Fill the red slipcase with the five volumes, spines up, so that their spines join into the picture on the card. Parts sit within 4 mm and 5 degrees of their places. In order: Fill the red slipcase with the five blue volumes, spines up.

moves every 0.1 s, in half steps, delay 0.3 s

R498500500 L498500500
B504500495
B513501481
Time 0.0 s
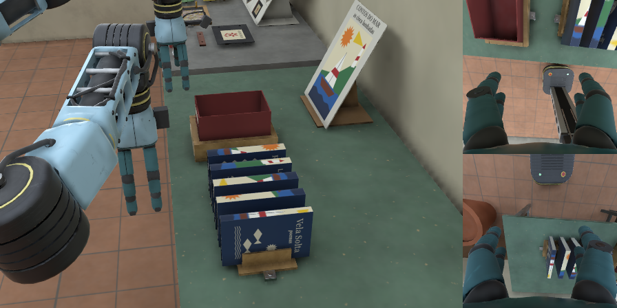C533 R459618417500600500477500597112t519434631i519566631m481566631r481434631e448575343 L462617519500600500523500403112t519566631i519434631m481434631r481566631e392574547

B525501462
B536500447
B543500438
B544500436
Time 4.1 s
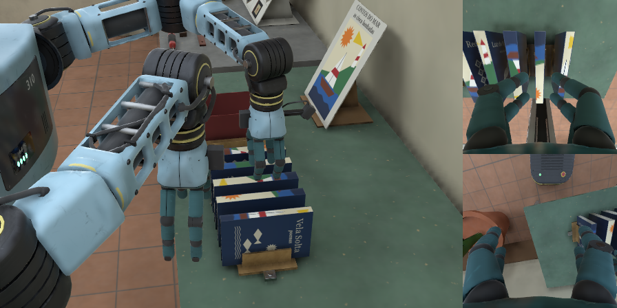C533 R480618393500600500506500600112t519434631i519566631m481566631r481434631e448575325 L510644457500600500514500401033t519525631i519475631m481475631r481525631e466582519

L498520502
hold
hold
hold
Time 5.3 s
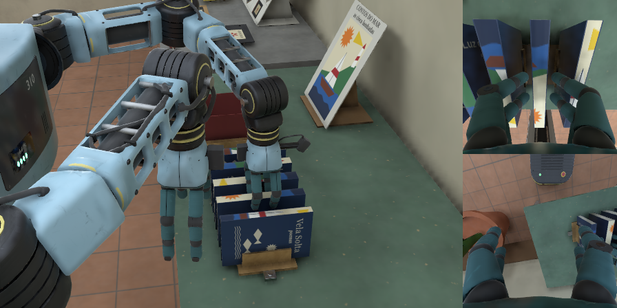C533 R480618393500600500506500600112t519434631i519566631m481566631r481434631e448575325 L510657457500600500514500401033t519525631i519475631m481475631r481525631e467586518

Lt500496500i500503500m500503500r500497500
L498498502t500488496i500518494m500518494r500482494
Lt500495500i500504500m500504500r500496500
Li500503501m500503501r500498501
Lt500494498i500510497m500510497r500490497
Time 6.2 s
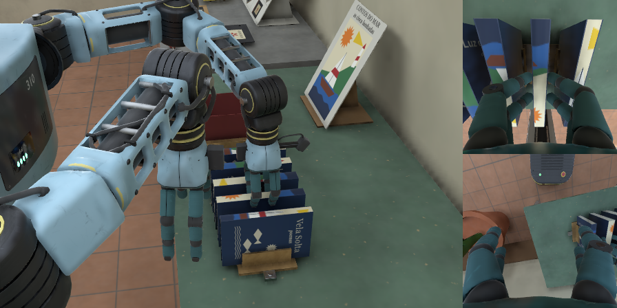C533 R480618393500600500506500600112t519434631i519566631m481566631r481434631e448575325 L510656457500600500514500401017t519517630i519483630m481483630r481517630e467586518

L498470500t500475486
L498440500
L498412500
L498390500e494450501
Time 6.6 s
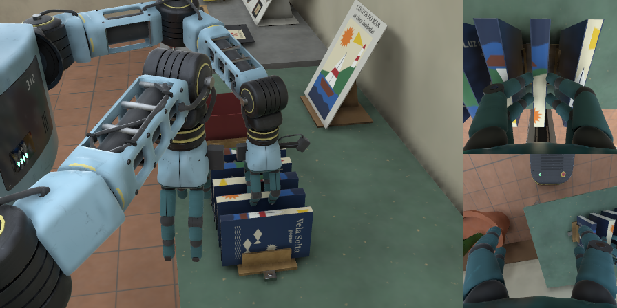C533 R480618393500600500506500600112t519434631i519566631m481566631r481434631e448575325 L510656457500600500514500401015t519515629i519484630m481484630r481515629e467586518

L495384503
L493384515
L492388535502498500500
L486410573502484500500
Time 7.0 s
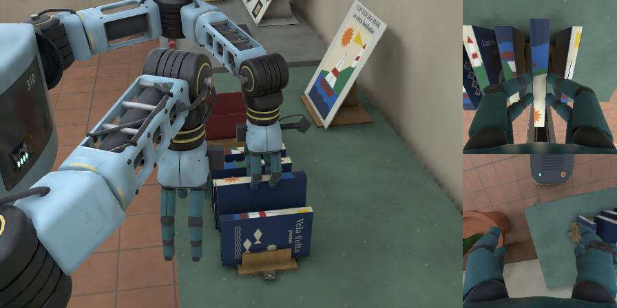C533 R480618393500600500506500600112t519434631i519566631m481566631r481434631e448575325 L510641457500600499514499401015t519515629i519484630m481484630r481515629e465579520

L480436606500466500500
L476466630500430500500
L474484640500396502500
L474494640502372502500e424508578
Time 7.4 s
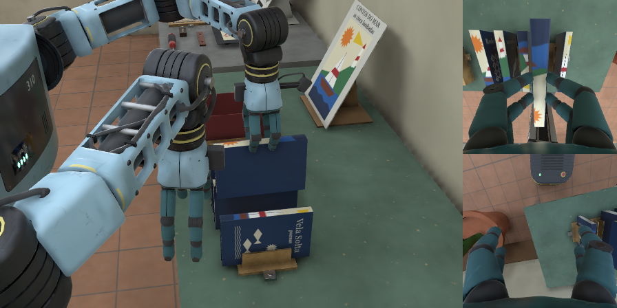C533 R480618393500600500506500600112t519434631i519566631m481566631r481434631e448575325 L509625462501600500517500401015t519515629i519484630m481484630r481515629e462574523

L474498640502364502500e423514570
L475498638502362502500e420516564
L473500639500360502500e422522556
L473500639500360500500t500476487i500539473m500539473e423520548
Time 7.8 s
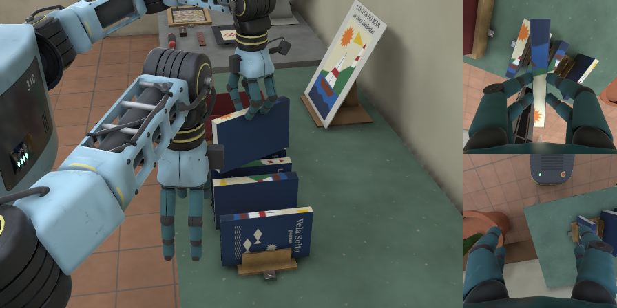C533 R480618393500600500506500600112t519434631i519566631m481566631r481434631e448575325 L505621485501600499563499423015t519515629i519484630m481484630r481515629e450575538

L473500639502360502500
L473500637502362502500
L475500638502362502500
L475500638502362500500
